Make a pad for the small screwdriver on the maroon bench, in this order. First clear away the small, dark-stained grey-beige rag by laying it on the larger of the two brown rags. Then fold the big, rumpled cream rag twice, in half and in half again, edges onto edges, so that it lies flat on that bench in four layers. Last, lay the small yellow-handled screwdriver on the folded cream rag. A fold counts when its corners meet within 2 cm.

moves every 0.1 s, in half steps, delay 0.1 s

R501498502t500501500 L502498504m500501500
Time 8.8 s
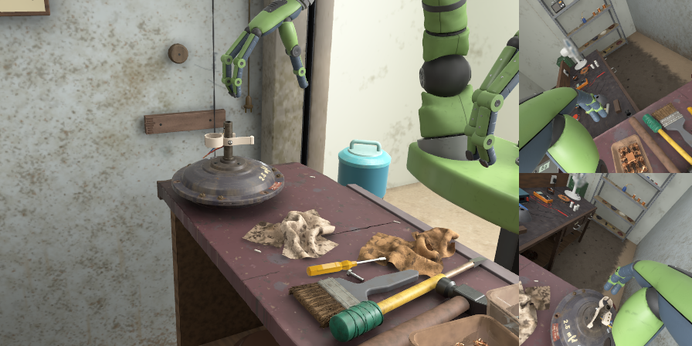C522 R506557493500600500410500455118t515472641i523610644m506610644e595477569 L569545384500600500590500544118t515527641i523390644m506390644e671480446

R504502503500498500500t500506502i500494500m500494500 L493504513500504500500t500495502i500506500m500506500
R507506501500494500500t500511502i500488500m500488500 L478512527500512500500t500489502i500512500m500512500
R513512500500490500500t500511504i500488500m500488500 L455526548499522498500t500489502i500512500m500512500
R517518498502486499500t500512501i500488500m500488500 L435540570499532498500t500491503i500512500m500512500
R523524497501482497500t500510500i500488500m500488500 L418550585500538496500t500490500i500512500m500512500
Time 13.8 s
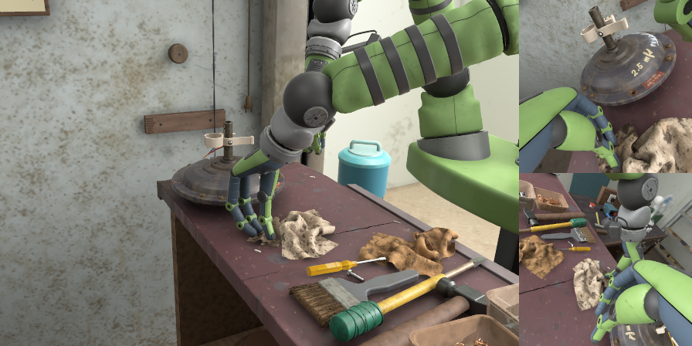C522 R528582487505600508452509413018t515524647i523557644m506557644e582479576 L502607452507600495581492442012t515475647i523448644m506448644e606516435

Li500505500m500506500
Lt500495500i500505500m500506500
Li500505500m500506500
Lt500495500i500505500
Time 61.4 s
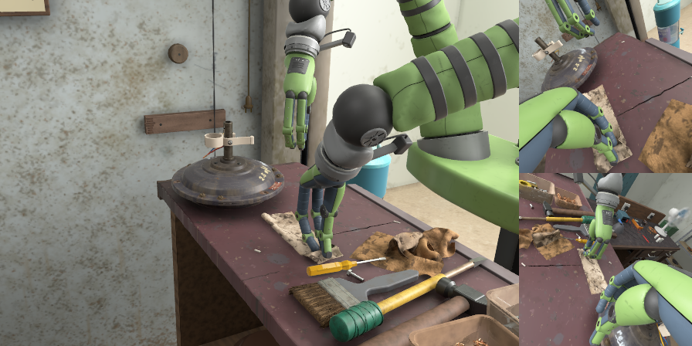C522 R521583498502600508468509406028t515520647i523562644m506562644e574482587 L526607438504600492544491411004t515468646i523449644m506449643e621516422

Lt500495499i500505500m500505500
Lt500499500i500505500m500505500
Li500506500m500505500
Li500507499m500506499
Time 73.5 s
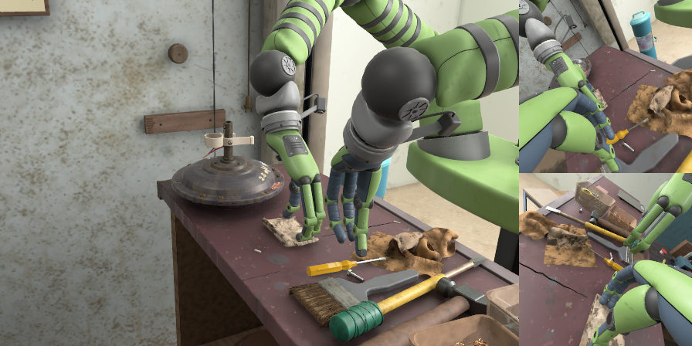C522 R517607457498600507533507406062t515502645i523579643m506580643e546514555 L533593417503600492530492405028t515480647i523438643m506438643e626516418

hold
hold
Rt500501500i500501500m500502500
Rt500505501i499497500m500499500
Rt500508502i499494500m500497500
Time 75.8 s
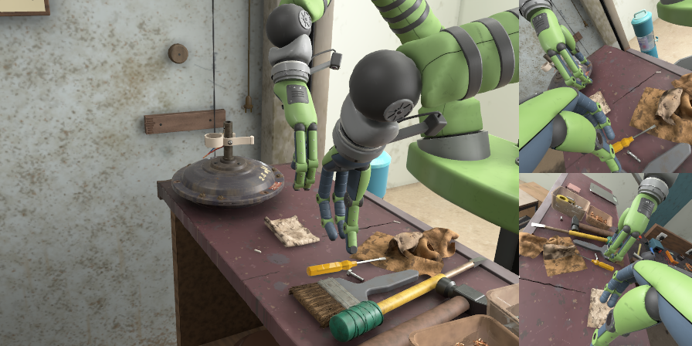C522 R519589472500600508504508400066t515501645i523582644m506582644e557497569 L531594422503600492530492405028t515480647i523438643m506438643e624516419

R516478591502536499500 L494504519
R515482580500532500500 L495502516
R511486564500526500500 L496502513
R508490550500520500500 L495502512
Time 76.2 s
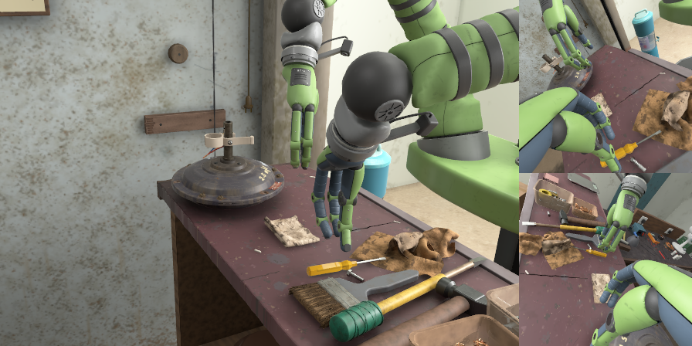C522 R521585486501600508484508402066t515501645i523582644m506582644e566487580 L529595425503600492530492405028t515480647i523438643m506438643e623516419

R507492530
hold
hold
R502498504
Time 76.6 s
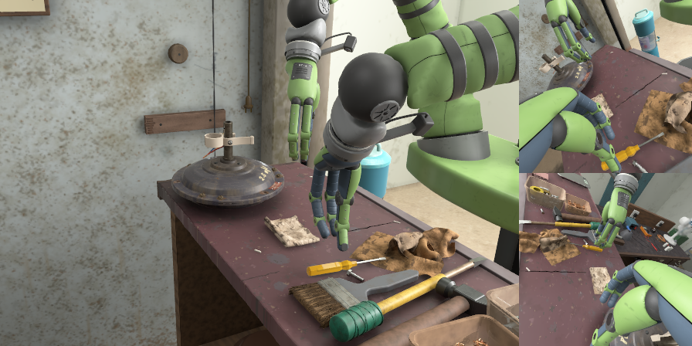C522 R522584491502600508477508403066t515501645i523582644m506582644e570484584 L529596426503600492530492405028t515480647i523438643m506438643e622517420

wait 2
L501514502
L501530502
L501548502500498500500
L503552501
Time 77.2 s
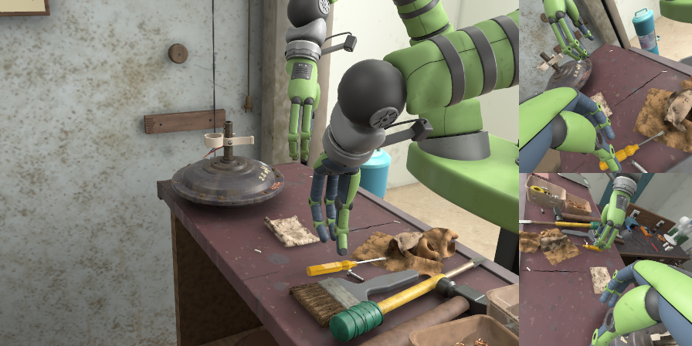C522 R522584492502600508477508403066t515501645i523582644m506582644e570484584 L529598426503600492530492405028t515480647i523438643m506438643e622517419

L503546501
L503536501
L501522502
L501510502
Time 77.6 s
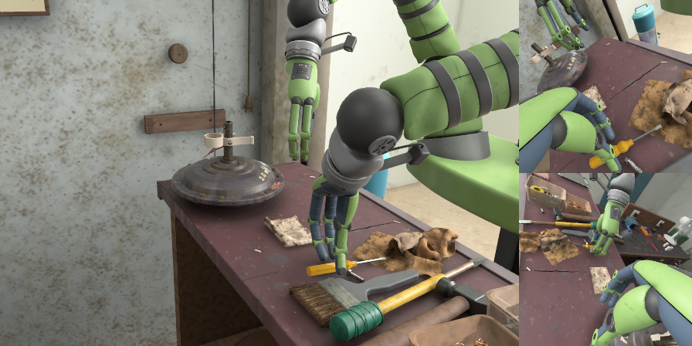C522 R522584492502600508477508403066t515501645i523582644m506582644e570484584 L529606426503600492531492405028t515480647i523438643m506438643e621520418

hold
hold
Lt500497500i500502500m500502500
Lt500495500i500504500m500505500
Li500504500
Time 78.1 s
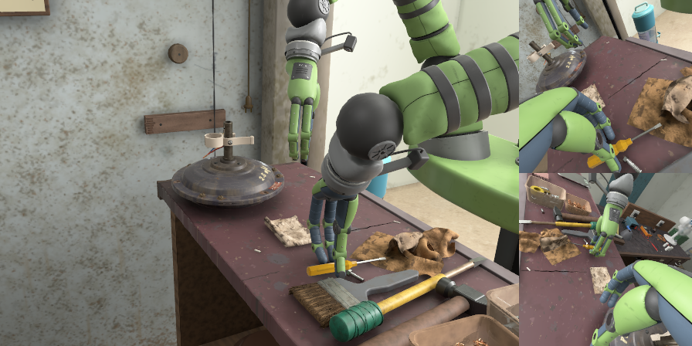C522 R522584492502600508477508403066t515501645i523582644m506582644e570484584 L529607426503600492531492405026t515479647i523439643m506439643e621521418

Lt500495499i500504500m500505500
Lt500496499i500504500m500505500
Lt500495499i500504500m500505500
Lt500501500i500505500m499500500
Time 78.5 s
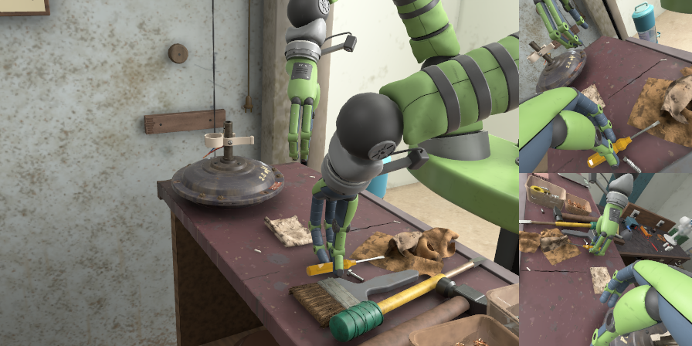C522 R522584492502600508477508403066t515501645i523582644m506582644e570484584 L529607426503600492531492405013t515472646i524444644m507444644e621521418

Lt500499500i499501500m500501499
Lt500494500i499502499m500502499
Lt501489500i499503498m500503499
Lt501492500
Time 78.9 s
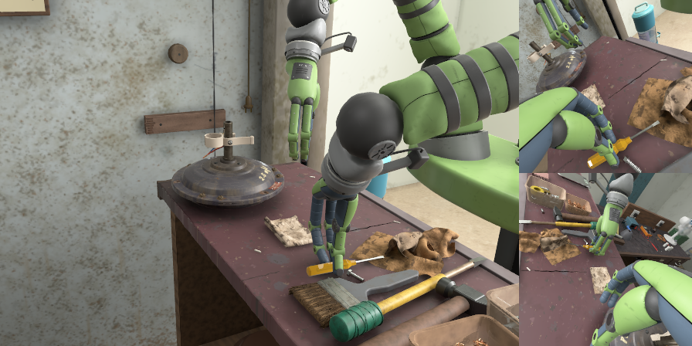C522 R522584492502600508477508403066t515501645i523582644m506582644e570484584 L529607426503600492531492405012t515471646i523445644m506445644e621521418

hold
L501494502
L501476502
L501454502
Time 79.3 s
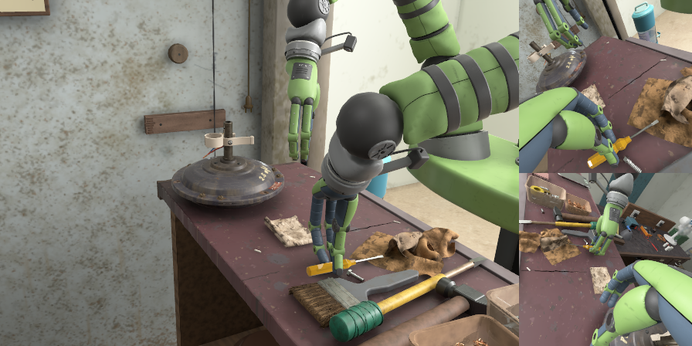C522 R522584492502600508477508403066t515501645i523582644m506582644e570484584 L529607426503600492531492405011t515471646i523445643m506445644e621521418

L501440502
L503442501
L503460501
hold
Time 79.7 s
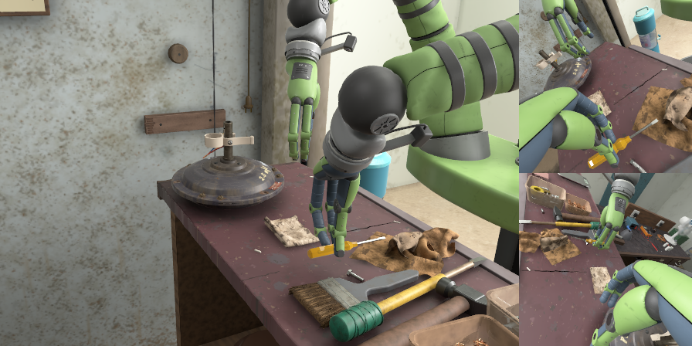C522 R522584492502600508477508403066t515501645i523582644m506582644e570484584 L529598426503600492531492405011t515471646i523445643m506445644e622518419

hold
L501496502
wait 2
L497498511500490500500
L490498521500478500500
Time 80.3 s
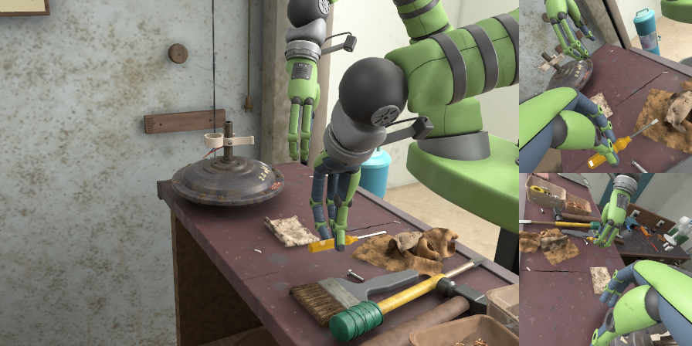C522 R522584492502600508477508403066t515501645i523582644m506582644e570484584 L529597426503600492531492405011t515471646i523445643m506445644e622517420

L484498533500466500500
L479496542498458501500
L477496546498452501500
L478498548500450500500
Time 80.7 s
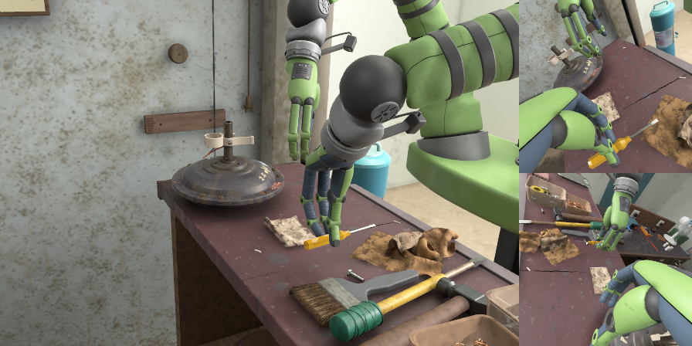C522 R522584492502600508477508403066t515501645i523582644m506582644e570484584 L526597430504600493545491411011t515471646i523445643m506445644e623514421

L477498546500450500500
L478498548500450500500
L477496546501450502500
L478496548501450502500
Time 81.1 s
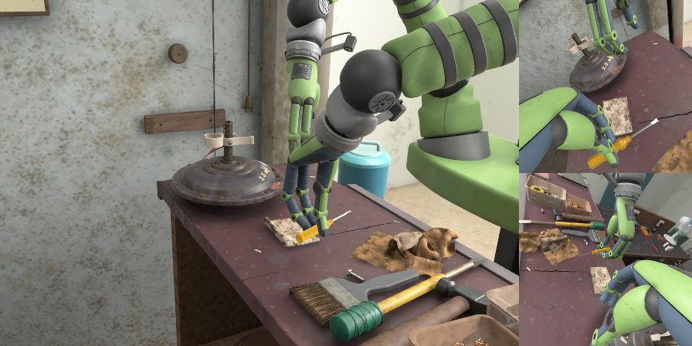C522 R522584492502600508477508403066t515501645i523582644m506582644e570484584 L523597437507600494568491427011t515471646i523445643m506445644e623508426

L477498546499450503500
L476498549498452501500
L476498549498452501500
L477500546500452500500
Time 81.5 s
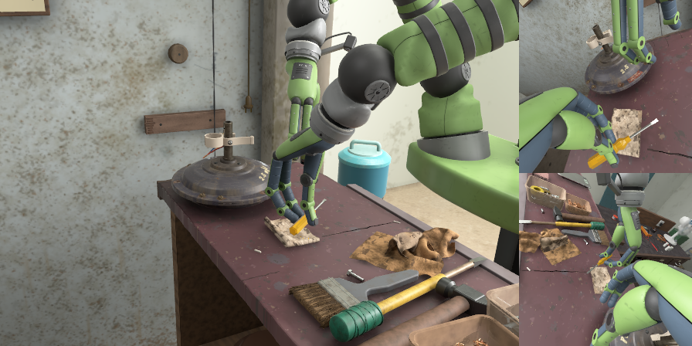C522 R522584492502600508477508403066t515501645i523582644m506582644e570484584 L519597445508600496586491449011t515471646i523445643m506445644e622502434

L482518539500458500500
L486540530500468500500
L493550517
L497546508498492501500
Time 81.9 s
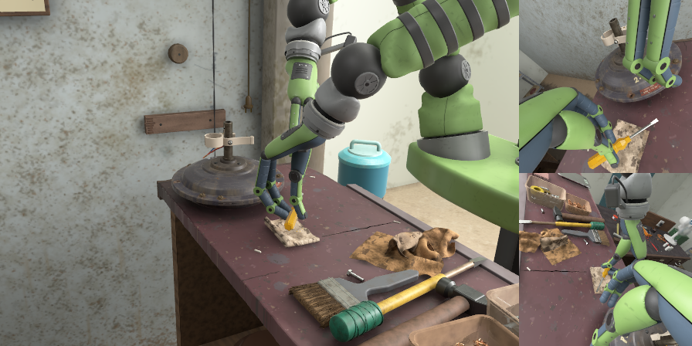C522 R522584492502600508477508403066t515501645i523582644m506582644e570484584 L515599452509600498595491471011t515471646i523445643m506445644e619498443

L502528504
hold
hold
hold
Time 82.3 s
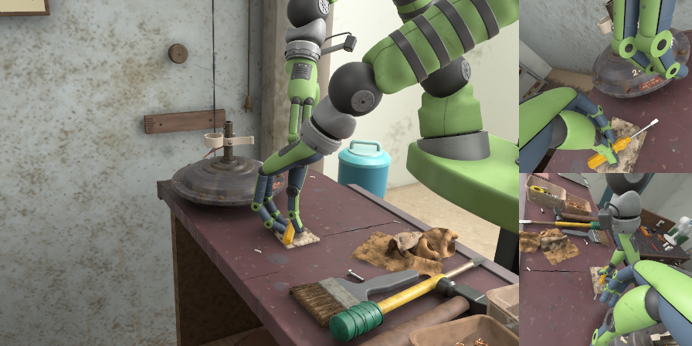C522 R522584492502600508477508403066t515501645i523582644m506582644e570484584 L515605452509600498596491475011t515471646i523445643m506445644e616500445

hold
Lt500495500i499502499m500502499
Lt500501500i500499499m500498499
Lt500507500i500494500m500494500
Lt500509500i500493500m500493500
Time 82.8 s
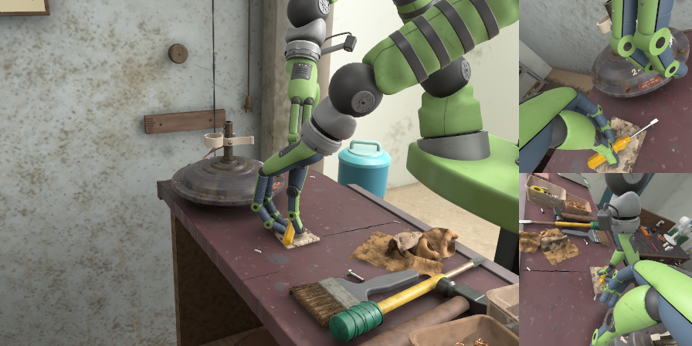C522 R522584492502600508477508403066t515501645i523582644m506582644e570484584 L515606453509600497596491475013t515472646i523444643m506444643e616500445

Lt500508500i500494501
hold
hold
hold
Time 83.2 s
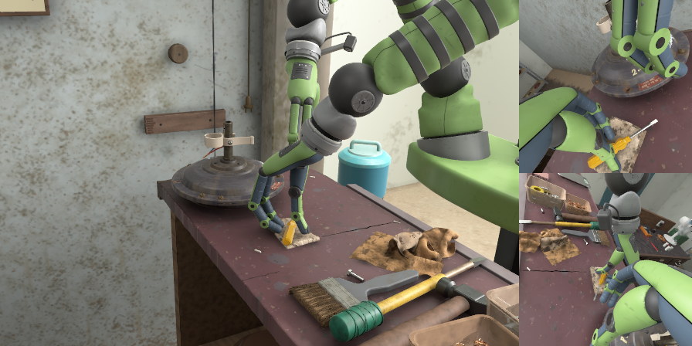C522 R522584492502600508477508403066t515501645i523582644m506582644e570484584 L515606453509600497596491475028t515480647i523437644m506437644e616500445

L501486502
L501462502
L508428498
L520398490
